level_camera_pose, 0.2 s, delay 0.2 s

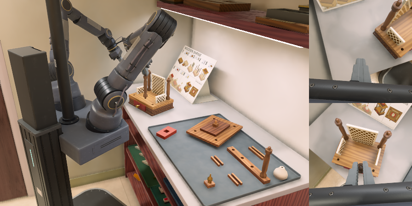R -45 472 1396, 26 84 48, 88 0 -47, 10. L -185 520 1666, 50 86 2, -4 4 -100, 0. Base. Camera 707, 0 42 91, 100 -1 0
R489618599526584548588500453010 L454630667550586502496504400000 B500500500

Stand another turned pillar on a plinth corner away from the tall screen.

R475619619520583552594500465000
